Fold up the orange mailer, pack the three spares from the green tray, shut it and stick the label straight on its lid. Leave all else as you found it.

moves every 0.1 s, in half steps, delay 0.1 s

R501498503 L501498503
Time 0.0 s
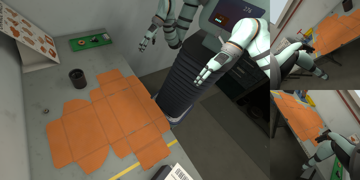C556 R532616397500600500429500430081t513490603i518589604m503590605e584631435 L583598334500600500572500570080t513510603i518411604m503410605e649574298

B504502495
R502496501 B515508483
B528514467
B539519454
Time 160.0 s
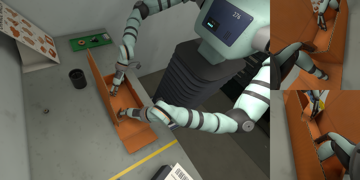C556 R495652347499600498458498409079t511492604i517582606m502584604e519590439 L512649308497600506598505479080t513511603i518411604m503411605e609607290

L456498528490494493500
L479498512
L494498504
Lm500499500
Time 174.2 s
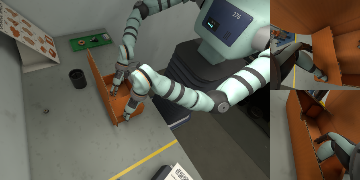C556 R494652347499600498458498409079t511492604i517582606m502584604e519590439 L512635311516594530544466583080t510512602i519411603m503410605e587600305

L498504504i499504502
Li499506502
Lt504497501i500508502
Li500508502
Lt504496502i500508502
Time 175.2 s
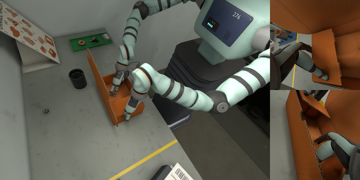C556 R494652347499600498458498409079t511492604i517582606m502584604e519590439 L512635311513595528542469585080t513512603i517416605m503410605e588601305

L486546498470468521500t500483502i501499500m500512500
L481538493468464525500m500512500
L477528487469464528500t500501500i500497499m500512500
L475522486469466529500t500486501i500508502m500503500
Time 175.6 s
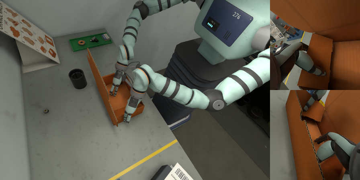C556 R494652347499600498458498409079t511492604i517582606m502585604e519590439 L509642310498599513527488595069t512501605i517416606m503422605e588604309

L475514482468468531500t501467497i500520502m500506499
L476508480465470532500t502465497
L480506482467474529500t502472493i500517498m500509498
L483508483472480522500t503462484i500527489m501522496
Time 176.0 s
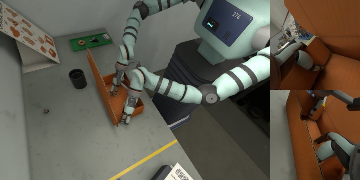C556 R494652347499600498458498409079t511492604i517582606m502585604e519590439 L503647305473595482498518598036t513483605i517435609m503432605e585605316

L489506486481488513500t502466485i500523489m501523496
L493502490t501479492i500511494m500514498
Lt502489497i500503498m499502501
L498498495t502494499i501500500m500499502
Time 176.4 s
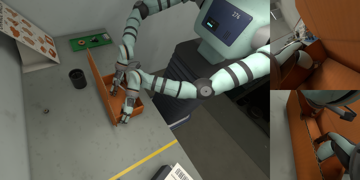C556 R494651347499600498458498409079t512493604i517583606m502585604e519590439 L500648303466588467485530594009t511471603i517447604m504452602e583603321

Lt502497499i500498500m500498501
Lt501498499i500499500m500499500
L500502496t500499500i500501500m500501499
L500504496t500499500i500501500m500500499
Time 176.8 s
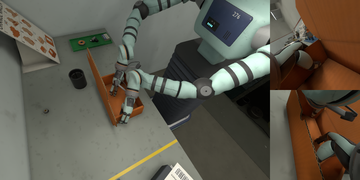C556 R494651347499600498458498409079t512493604i517583606m502585604e519590439 L500647303465588466485530594013t512474604i517445604m504450604e583603321

Lt500500499i500499500m500499500
L502508496t500500499i500498500m500497500
L502512496t499500499i500497500m500497500
L502516496t499500500i500499500
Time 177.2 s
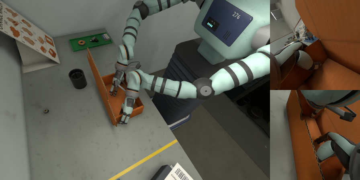C556 R494651347499600498458498409079t512492604i517583606m502585604e519590439 L500648303465587466485530594016t512476603i517444604m504449603e582603321

L501520498i500502500
L501524498e496496503
L500530496t498499500
L500530496
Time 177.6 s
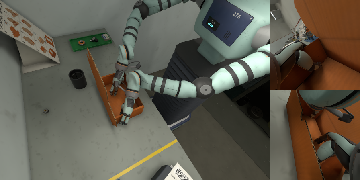C556 R494651347499600498458498409078t512493604i517583606m502586604e519590438 L500648303466588466486531594018t512476603i517444604m504447603e582602322

R503528504
hold
hold
hold
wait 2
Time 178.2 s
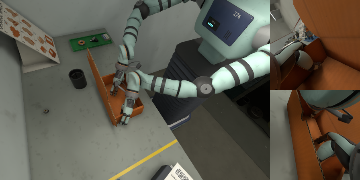C556 R495651347499600499458498409078t511494604i517583606m501586604e519590438 L501649302467588467486530594017t511476604i517446604m504447603e581602322

Lt500499499
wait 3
L499530497t501503501i500500501m500499502
L499532497i500501501m500501502
L499534497i500502501
L499536497t501502501i500504500m500504501
Li500505500m500504500
Li501500500m500505500
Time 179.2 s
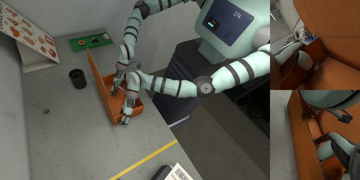C556 R495651348499600499458498409078t510494604i517583606m501587604e519590438 L501649302467589467487530594018t512479604i517447605m504448605e581602322

L497536496i500499500m500505500
Lm500505500
Lm500505500
Lt501490498i500507498m500502498
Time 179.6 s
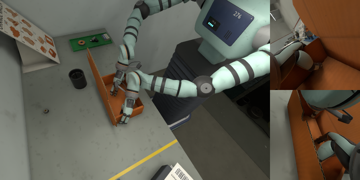C556 R495651348499600499458498409077t510495604i517583606m501587604e519590438 L501649302468589467487530594016t513479604i517447606m504454606e581601322

Lt503474491i499517493m500507495
Lt505462481i499525487m501512492
Lt505463478i499526486m501513492
Li500526486m502513493
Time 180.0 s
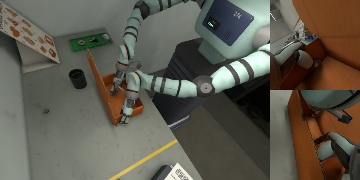C556 R495651348499600499458498409078t510495604i517583606m501587604e519590438 L501649302468589467486530594003t514469602i517451604m502456604e581601322

L493504497501500498500i499527486m503513493
Lt503468480
hold
hold
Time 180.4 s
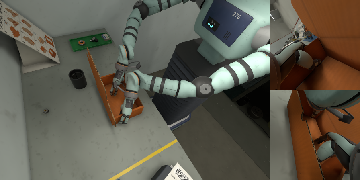C556 R495651347499600498458498409078t511493604i517582606m502585604e519590439 L500649302469590468487529595001t515468602i517452605m502457604e581601322

hold
L498500499500500500500
Lt503467478
hold
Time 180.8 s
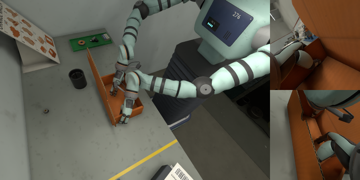C556 R494651347499600498458498409078t512493604i517582606m502585604e519590439 L500649302469590468487529595002t515469602i517452605m502457604e581602321

hold
L498498499500500500500
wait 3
L500500500t503469483i499522488m503511494
L500516500498500504500t501486495i500510496m501504498
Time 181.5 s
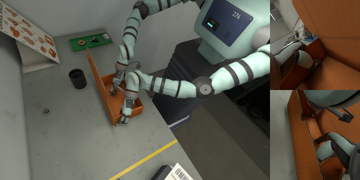C556 R494651347499600498458498409078t512493604i517582606m502585604e519590439 L500649302469589468486529595002t515469602i517452605m502457604e581602321

L502534501497500507500t500501500i500499500m501500500
L502538501497500505500m500499500
Lt500501500i500499500m500498500
Lt500501500i500498500m500498500
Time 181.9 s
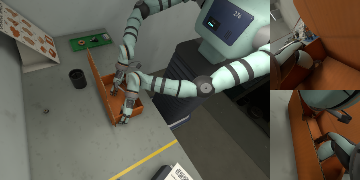C556 R495651347499600499458498409078t511494604i517582606m502586604e519590438 L500649302467588467486530594006t515471603i517450605m501456605e581601322

Lt500504500i500496500m500495500
Lt498507501i500494500m500490500
Li500496500m501491500
Lt498502501i500499500
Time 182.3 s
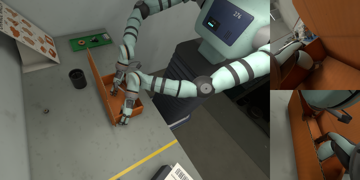C556 R495651347499600499458498409078t510494604i517582606m502586604e519590438 L500650302468589468487529595017t515476603i517445605m501449605e581601322

hold
Lm501499500
hold
L502536501t499499500
hold
Lt498500500
Lt498500501
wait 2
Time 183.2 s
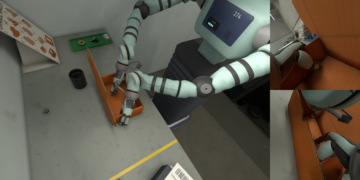C556 R495651347499600499458498409078t511494604i517582606m502586604e519590438 L500650302468589468487529595018t513476604i517445605m503445605e581602322

hold
Lt498502500
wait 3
L500528500t498507500i500496500m500496500
L500522500t498514500i500490500m500490500
L500510500t499522499i500485500m500486500
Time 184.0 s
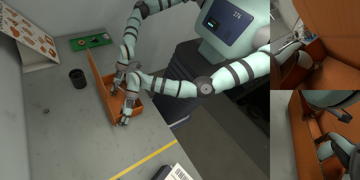C556 R495651347499600499458498409078t511494604i517582606m502586604e519590438 L500649302467589468487529595022t512477604i517443605m503442605e581602322

L500496500t499529498i500483500m500483500
L500470500t499535496i500483500m500483500
L500444500t499531494i500487500m500487500
L503428499501502503500t500508499e507498475
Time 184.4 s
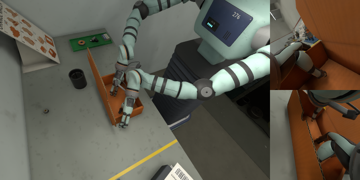C556 R494651347499600498458498409078t512492604i517582606m503585604e519590439 L500644302466588467486530594074t512509603i517422606m503422605e583603320

L504424495506506501500t501493503e508496468
L507434490515512496500t501488504e517500459
L511446485526520497500e525502450
L515456483535528496500e533502443
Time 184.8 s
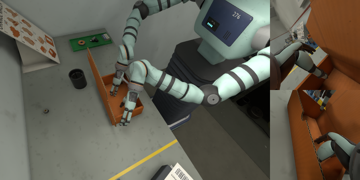C556 R495651347499600498459498409078t512493604i517582606m503585604e519590439 L502629301464591478493521597077t512507604i518417605m503418605e585603313

L516462479540532494500e535498439
L517466477542534495500e533494443
L516466479542536495500
L516464479544536496500
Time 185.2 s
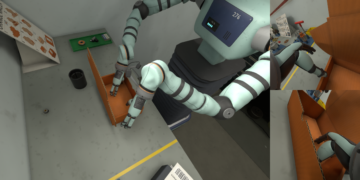C556 R495651347499600498459498409078t511493604i517582606m502585604e519590439 L505622298465593509514496599075t513505604i518417605m503417605e593603301

L516466479545534494500
L515468478543534493500
L515468478545534494500
L514468480544534496500
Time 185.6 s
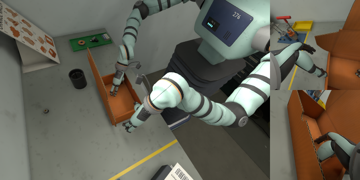C556 R495651347499600498458498409078t511492604i517581606m502585604e519590439 L510613295478583551541460582075t513504604i518417605m503417605e597599292

L514468480542534495500
L514470480542534495500
L512470484539532496500
L506482492526520497500
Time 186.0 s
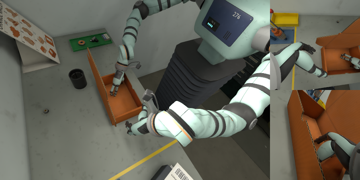C556 R495651347499600498458498409078t511492604i517581606m502585604e519590439 L514606291498562578557437552075t513504604i518417605m503417605e596592288

L501494498
hold
hold
hold
hold
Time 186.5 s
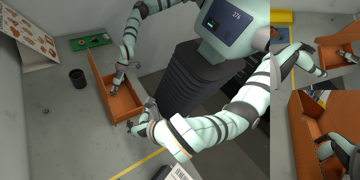C556 R495651347499600498458498409078t511492604i517581607m502585604e519590439 L515604291503556583559433544075t513504604i518417605m503417605e594589287

hold
L498502499
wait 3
R503528508 L498498504
R504528511 L499498506 B501501500
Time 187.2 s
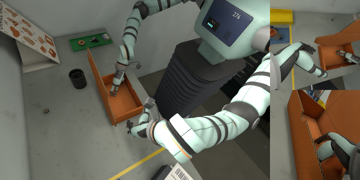C556 R495651347499600498458498409078t511492604i517581607m502585604e519590439 L515604290503556583559433544075t513504604i518417605m503417605e594589287

R506528516 L503500508 B503503500
R509528519 L504500511 B505505499
R510528522 L504500515 B506506499
R511528525 L505500518 B507507499
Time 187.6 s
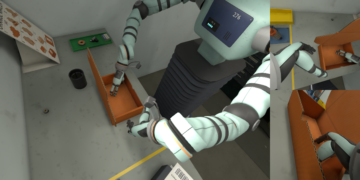C556 R495651347499600498459498409078t511493604i517582606m502586604e519590439 L515604291503556582559433544075t513504604i518417605m503417605e594590285

R511528529 L508498521 B508508499
R512528532501498498500 L509498524 B510509499
R513528533 L508498526 B510510499
R513528535 L507500528 B510511499
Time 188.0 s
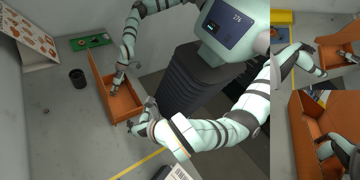C556 R495651347499600498458498409078t511493604i517582606m503586604e517590439 L515604291503557582559433544075t513504604i518417605m503417605e595593281

R514528535 L511500529500500500500 B511511499
R514528535 L511498527 B511511499
R513528535 L509500528 B511511499
R513528535 L507498528 B511510499
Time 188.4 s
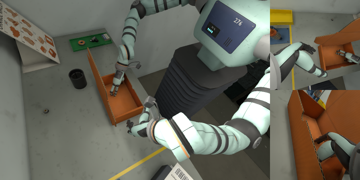C556 R495651347499600498459498409078t511493604i517582606m502585604e516590440 L515604291503557582560433544075t513504604i518417605m503417605e595596274

R512528532500498500500 L508498526501498498500e504512506 B510509499
R511528529 L507500523 B508509499
R510528527 L506500520500500500500 B507508499
R511528525 L505498518 B507506499
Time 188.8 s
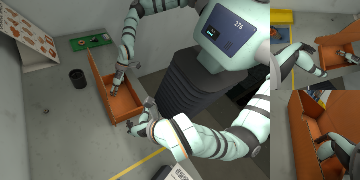C556 R494651347499600498459498409078t512492604i517581607m503585604e514590440 L515604291503557582559433544075t513504604i518417605m503417605e594598269

R508528521 L504498515 B506505499
R505528518 L501498512 B504504500
R504528515
hold
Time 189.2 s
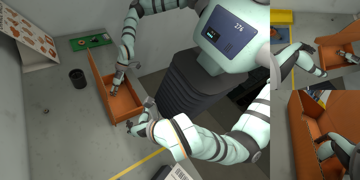C556 R494652347498600498459498409078t512492604i517581607m503584604e514590440 L515604290503557582559433544075t513504604i518417605m503417605e593599266

L498498504
hold
hold
hold
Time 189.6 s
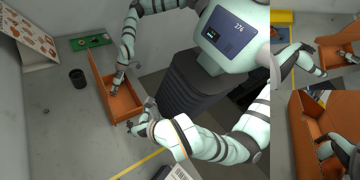C556 R494651347499600498459498409078t512492604i517582606m503585604e514590440 L515604291503557582559433544075t513504604i518417605m503417605e593599266

R501512503
R503524504
R503528504t501502501
hold
R504528506501500498500m501501501
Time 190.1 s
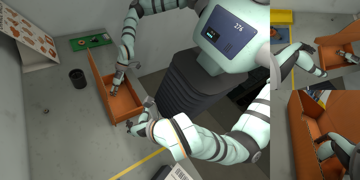C556 R494652347499600498459497409078t512492604i517581607m503584604e514590440 L515604291503557582559433544075t513504604i518417605m503417605e593599266

Rt501504501i501503499m501500501
Rt501509502i501500500m501499502
Rm501498501
Rt501507502i500501500m501499502
Rt501505501i500502499 Le510482478
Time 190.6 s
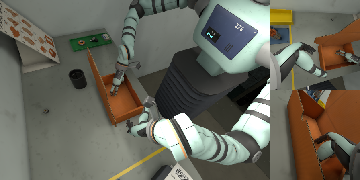C556 R494651347499600498459497409078t512492604i517581607m502584604e514590440 L515604291503557582559433544075t513504604i518417605m503417605e593599266

Ri500503499m501500501 Le518460456
Rt501506501i501502499m501499501 L498498499e520450452
Le518446456
Rt501505501m501500501 Le515448463
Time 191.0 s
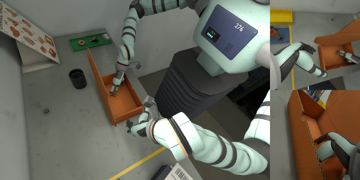C556 R494651347499600498459497409078t511492604i517581607m502584604e514590440 L515604291503557582559433544075t513504604i517417605m503417605e596592259

Rt501504501i501503499
hold
Ri500504499
hold
Rm501501501
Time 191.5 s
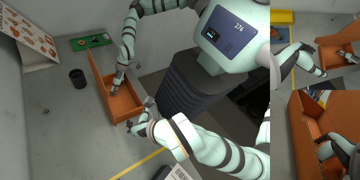C556 R494652347499600498459497409078t511491603i517581607m502584604e514590440 L515604291503557582559433544075t513504604i517417605m503417605e598586254

Rt501503501 L494498499507494494500
L486498496520484485500
L481498493531476477500
L478496494534472474500
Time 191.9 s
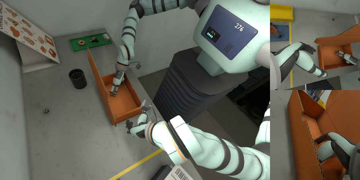C556 R494652347499600498459498409079t511492604i517582606m502584604e514590440 L514604291502553585555429543075t513504604i517417605m503417605e597585255

L478496496536472475500
L479494497535474477500
L480492500533474476500
L479492501534472474500
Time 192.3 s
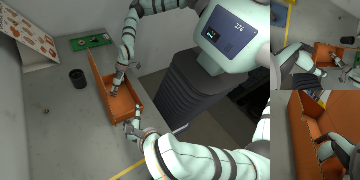C556 R494652347499600498459498409079t511492604i517582606m502584604e514590440 L509602289489526596530409528075t513504604i517417605m503417605e594584256

L479490501534472474500
L480488504533474476500
L480488506533474476500
L478486505534472474500
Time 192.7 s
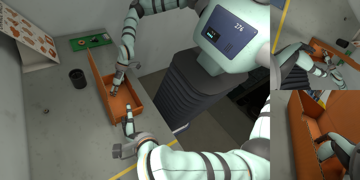C556 R494652347499600498459498409079t511492604i517582606m502584604e514590440 L504600290472504596507400506075t513504604i517417605m503417605e592584257

L478484505534472474500
L478484505536472475500
L482486505529478480500
L489492504513490491500
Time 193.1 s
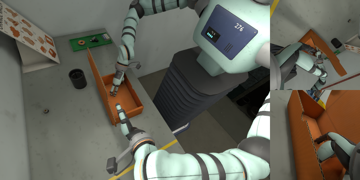C556 R494652347499600498459498409079t511492604i517582606m502584604e514590440 L499596291451486586489403478075t513504604i517417605m503417605e591585258

L496496503
hold
hold
hold
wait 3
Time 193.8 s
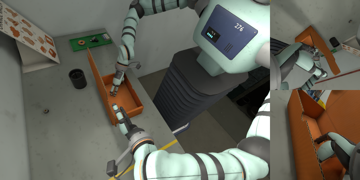C556 R494652347499600498459498409079t511492604i517582606m502584604e514590440 L498595291447483583486405472075t513504604i517417605m503417605e591585258

L482496511510500483500
L467492522518500466500
L463494531516500470500
L467496538512500479500
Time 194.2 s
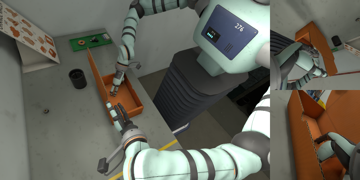C556 R494652347499600498459498409079t511492604i517582606m502584604e514590440 L494594294445484582472411464075t513504604i517417605m503417605e586582261

L472496540506500487500
L476498542
L480500543
L481498540501498498500
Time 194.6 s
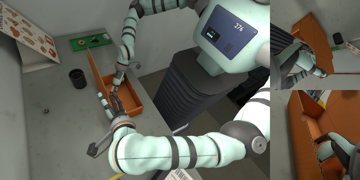C556 R494652347499600498459498409079t511492604i517582606m502584604e514590440 L488594303444485581465415460075t513504604i517417605m503417605e578580268

L486498525
L494498508
hold
hold
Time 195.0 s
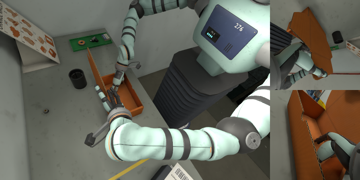C556 R494652347499600498459498409079t511492604i517582606m502584604e514590440 L486593307443485581465415460075t513504604i517417605m503417605e576580270

hold
hold
L502500501495500511500t500494500i500505500m500506500
L505500503489500519500t500488500i500511500m500512500
L508498502487500523500t500488500i500511500m500512500
